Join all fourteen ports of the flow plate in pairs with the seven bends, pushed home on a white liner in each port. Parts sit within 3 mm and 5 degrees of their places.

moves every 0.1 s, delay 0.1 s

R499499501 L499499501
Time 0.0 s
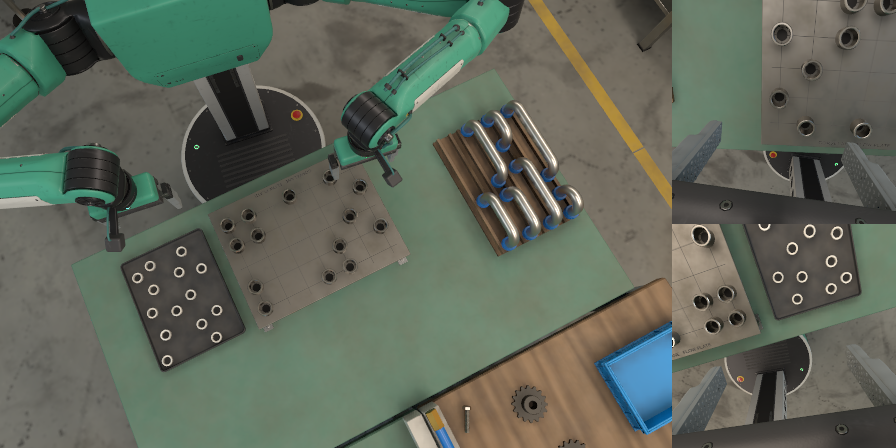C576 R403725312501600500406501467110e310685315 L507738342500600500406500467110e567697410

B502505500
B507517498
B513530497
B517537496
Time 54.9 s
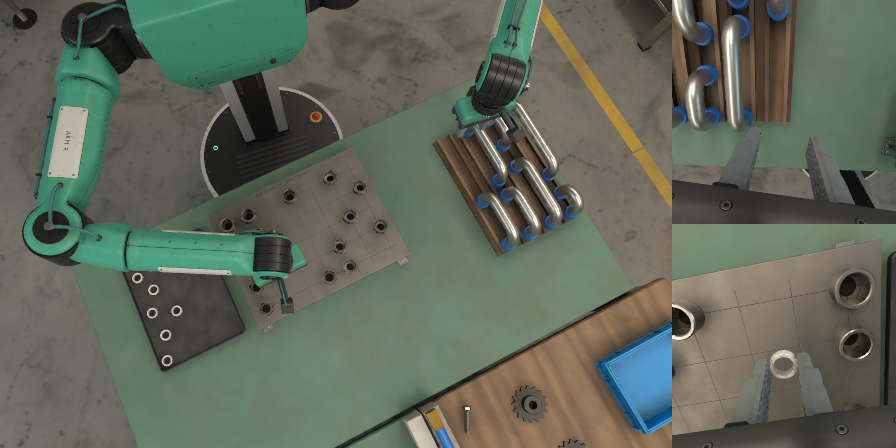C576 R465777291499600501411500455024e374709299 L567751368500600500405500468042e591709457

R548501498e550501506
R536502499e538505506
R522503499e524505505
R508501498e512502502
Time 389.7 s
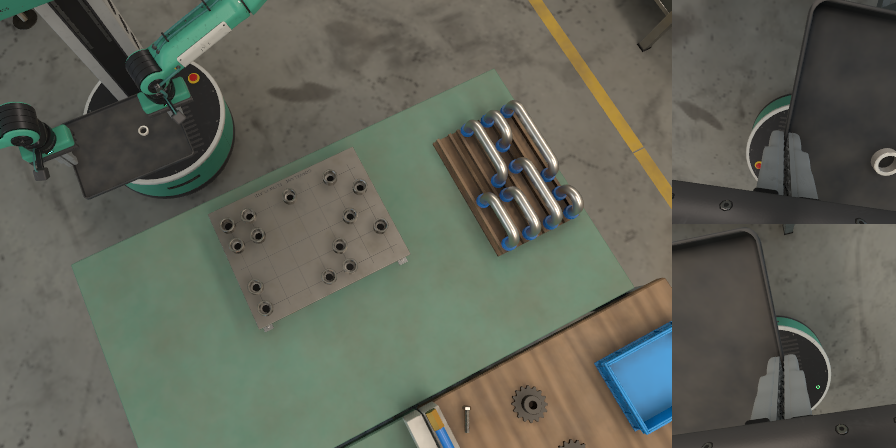C576 R327785362499600500409500458003e237724337 L392786392500600500409500458002e462709448

R499482501e501480500 L499481501e499480499
R499486501e501484500 L499485501e499484499
R499490501e501490500 L499490501e499490499
R500494501 L500494501
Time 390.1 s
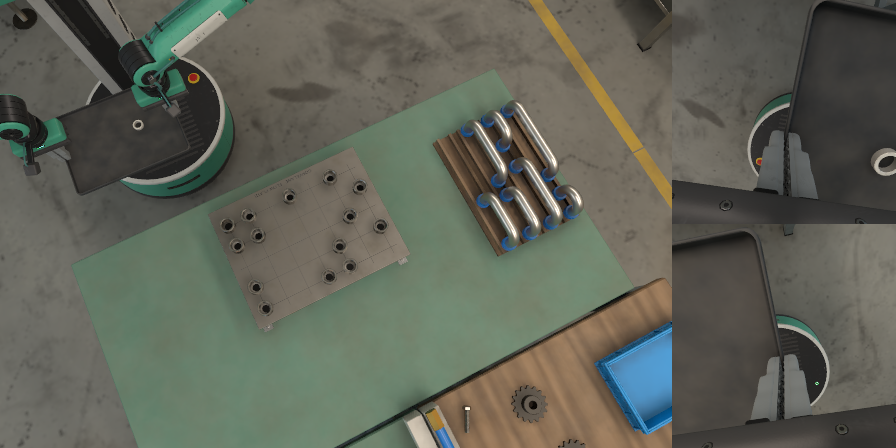C576 R326778362500600500409500458003e237715337 L392778392500600500409500458002e462701448

hold
hold
hold
hold
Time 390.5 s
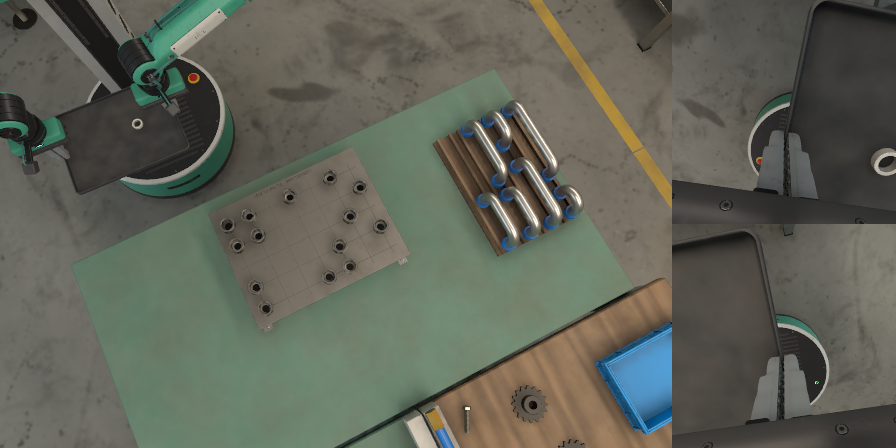C576 R327777362499600500409500458003e238714337 L392777392500600500409500458002e462699448

B505498502
B513495504
B522491506
L499500497 B530488508
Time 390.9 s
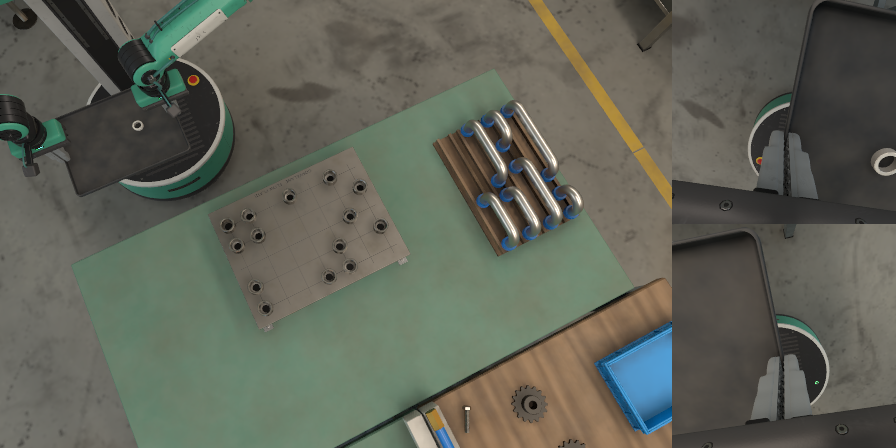C576 R328776359500600500410500457003e239714334 L393777390500600500410500457002e462699446

B537485510
B544482511
B549480513
B552480514
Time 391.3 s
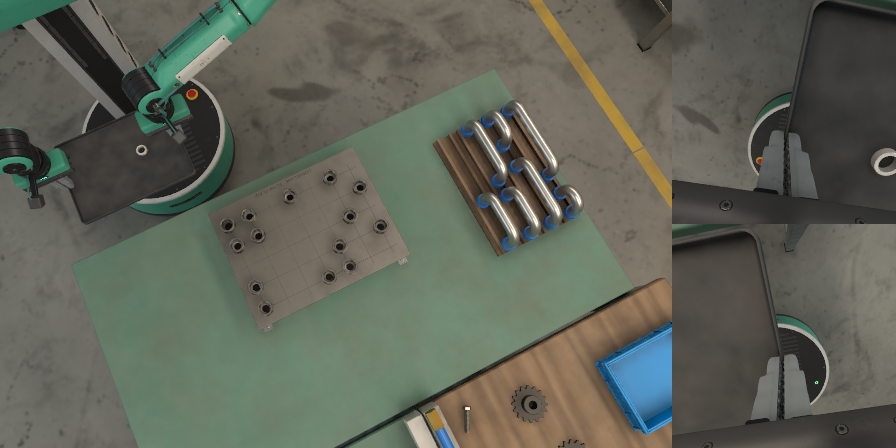C576 R332777340499600500411500454003e244714315 L396777373500600500411500454002e464700434

R499499500 B554479514
B556478515
B556478515
B554479514
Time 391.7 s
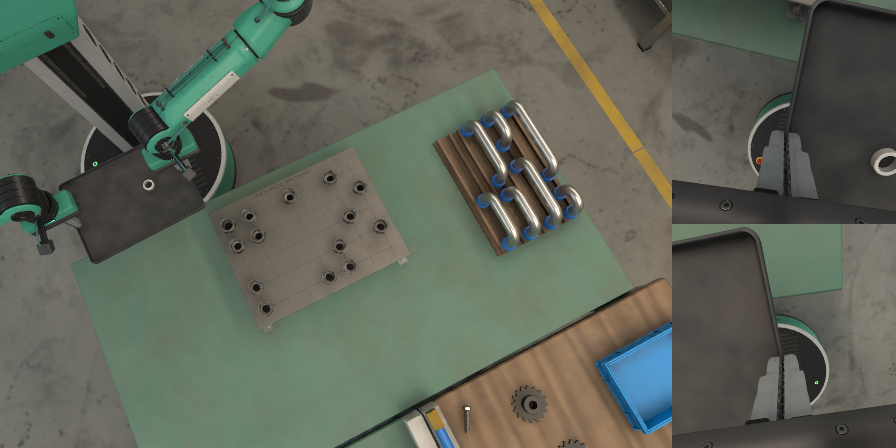C576 R340777316499600500413500450003e252714287 L403777352500600500413500450002e467699415

B551480513
B546481512
B540484511
B534487509
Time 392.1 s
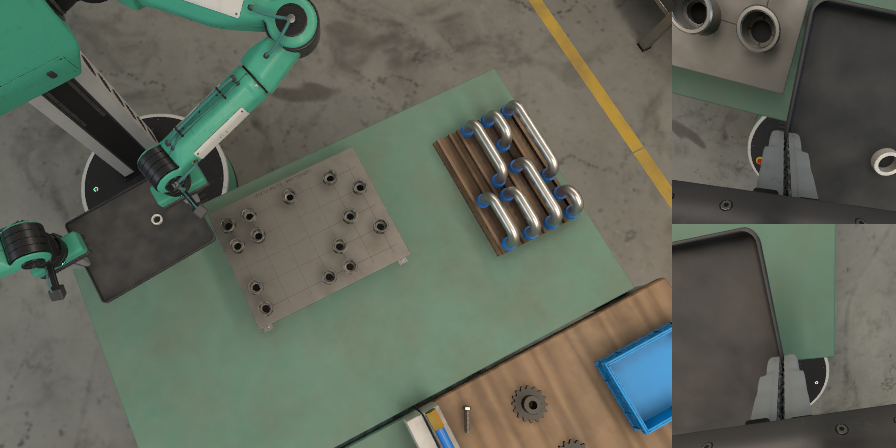C576 R348777294499600500415500447003e262714261 L409777332500600500415500447002e471699398

B526489507
B517492505
B509496503
hold
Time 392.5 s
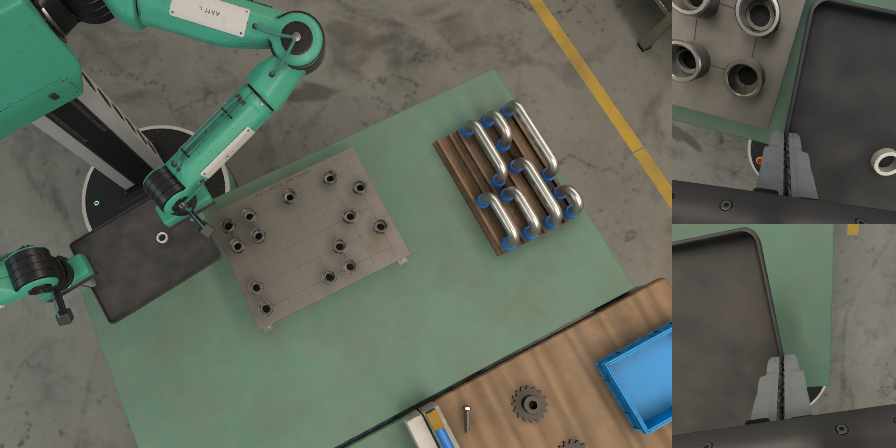C576 R352777284499600500416500445003e267714248 L412777323500600500416500445002e474699389

hold
hold
hold
hold
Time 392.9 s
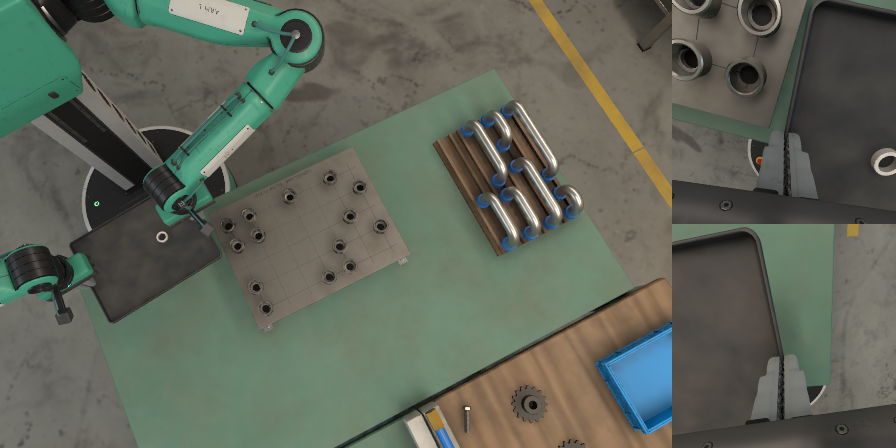C576 R352777284500600500416500445003e267714247 L412777324500600500416500445002e474699389

hold
hold
R499499501
R501499497500498500500 L499499500500499500500
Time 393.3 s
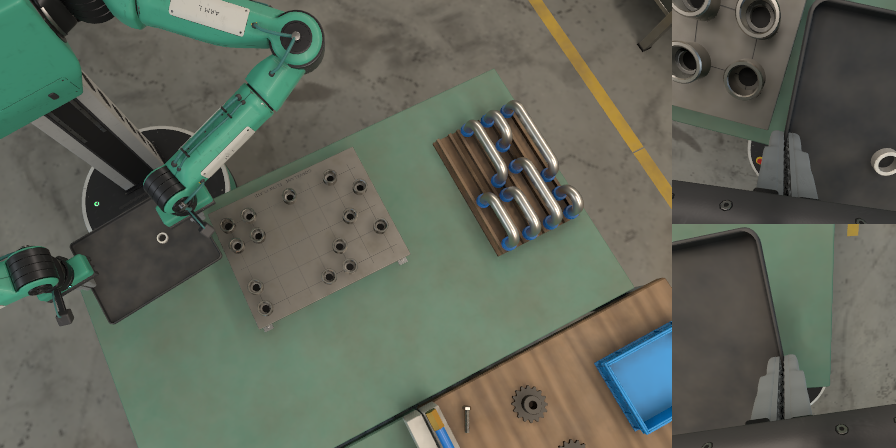C576 R352777284500600500416500445003e267714247 L412777323500600500416500445002e474699388

R503499491500496500500 L498499499500497500500
R506499483500493500500 L496499497500493500500
R509499476500490500500 L494499496500490500500
R513499469500487500500 L492498494500487500500
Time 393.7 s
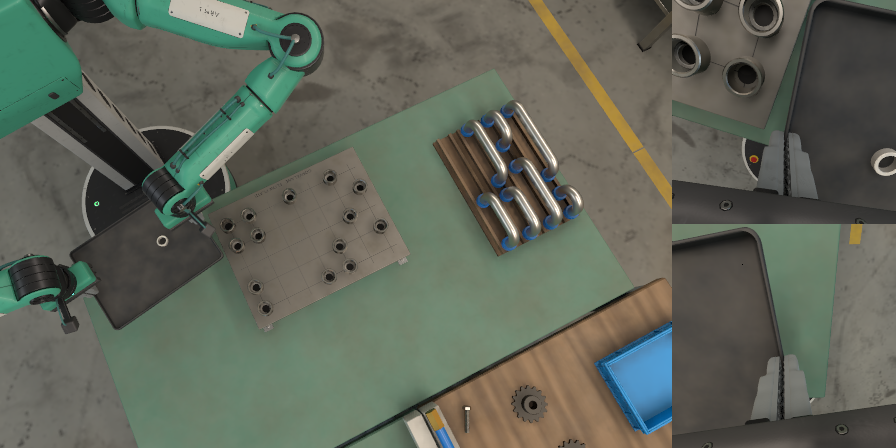C576 R355777278500600500421500439003e268713247 L411777322500600500421500439002e473700387

R517499463500485500500 L490498492500485500500
R519498461499484500500 L488499490499484500500
R520498461499483500500 L487499489499484500500
R521499463500483500500 L486498488500484500500
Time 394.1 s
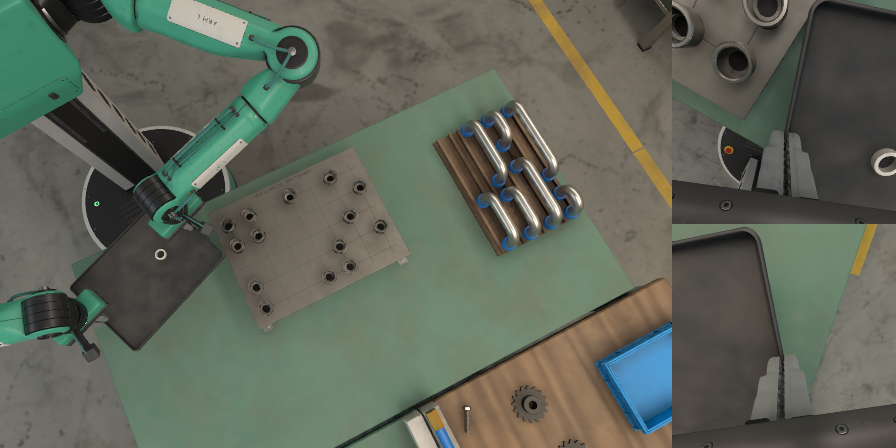C576 R363777262499600500438500422003e271710246 L407777318500600500438500422003e472702383

R522499464500483500500 L485498487500484500500e492504480
R523499465499483500500 L485499486500484500500e491503479
R522498468499484500500 L485499485499485500500e490503479
R519498473499486500500 L486499487499487500500e491506483
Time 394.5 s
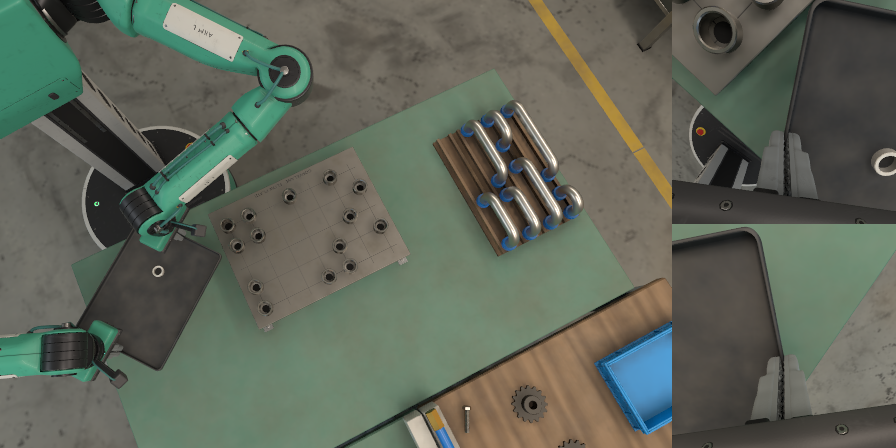C576 R373777246499600500461500408003e280708246 L401777312500600500460500408003e468705374

R516498479500489499500 L489498489500489500500e492504485
R511499486500492500500 L492498493500493500500e494502489
R506498492499495500500 L495499496500496500500
R502498497 L497499499
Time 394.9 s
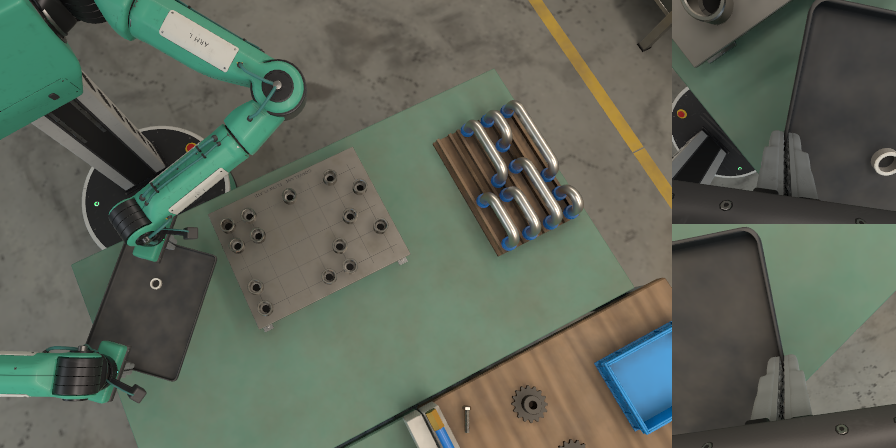C576 R379777237499600501475500403003e287707246 L397777307500600500475500403002e465706368

hold
L499499502
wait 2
R499501501 L499501502
R499507501e502509500 L499507502e499509499
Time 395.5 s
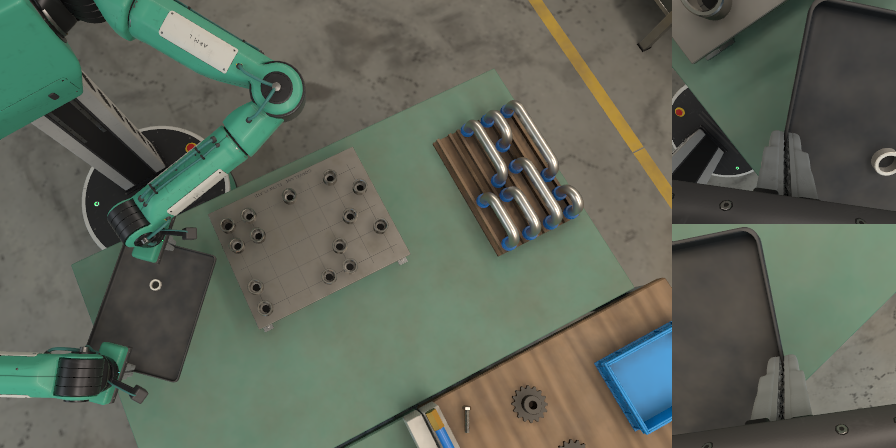C576 R380777237499600500476500403003e288707246 L397777307500600500476500403002e465706367

R500515500e502517500 L499515501e499517499
R500521500e502523501 L500521501e499523499
R500525500e502524501 L500525501e499524500
R499525501e502524501 L499525502e499525499
